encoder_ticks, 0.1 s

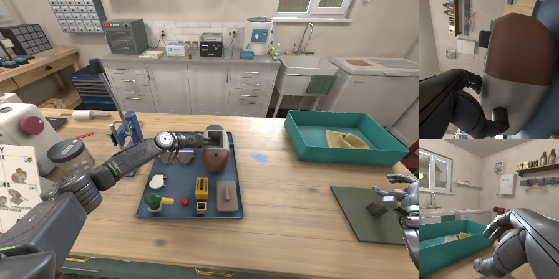R joints -16 37 19 131 -2 -53 82, 487 -413 1079, 79 8 -61, 45 -76 48, 34, tips 12 16 104, 20 62 105, 5 62 105, -8 33 55, -18 32 50. L joints 52 37 -61 69 114 -25 -98, 682 151 959, 68 -16 -72, -16 92 -35, 44, tips 12 -13 105, 20 -68 105, 6 -72 105, -9 -33 51, -18 -34 45. Torso joints 797. Base. Head 10 41. Camera 137 15 1475, 74 14 -66, 18 -98 0
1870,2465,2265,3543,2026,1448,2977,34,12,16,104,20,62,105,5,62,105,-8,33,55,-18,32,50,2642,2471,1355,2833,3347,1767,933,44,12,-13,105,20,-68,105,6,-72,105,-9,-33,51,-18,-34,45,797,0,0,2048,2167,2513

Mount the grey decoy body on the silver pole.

1870,2465,2265,3544,2025,1448,2977,34,12,15,104,20,62,105,6,62,105,-8,33,55,-17,32,49,2642,2472,1356,2835,3348,1767,933,29,21,-67,73,17,-37,97,5,-39,93,-8,-34,48,-18,-34,44,797,0,0,2048,2166,2513
